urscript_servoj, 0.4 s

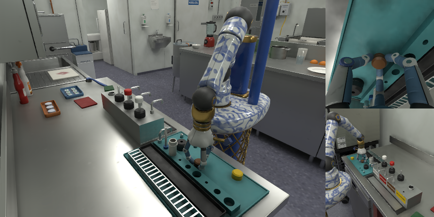R joints -44 38 -25 105 23 43 16, 480 189 926, 0 1 -100, 98 -18 0, 30, tips 0 -25 146, 19 11 146, -20 11 146. Torso joints 586. Base. Camera 993 511 1429, -64 -63 -43, -70 72 -1
servoj([-0.7630, 0.6554, -0.4445, 1.8302, 0.4050, 0.7428, 0.2802])
rq_move(200)
set_thumb([0.000, -0.025, 0.146])
set_index([0.019, 0.011, 0.146])
set_middle([-0.020, 0.011, 0.146])
set_torso([0.586])
set_base([0.000, 0.000, 0.0000])

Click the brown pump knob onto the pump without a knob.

rq_move(229)
set_thumb([0.000, -0.010, 0.139])
set_index([0.002, 0.001, 0.136])
set_middle([-0.003, 0.002, 0.136])
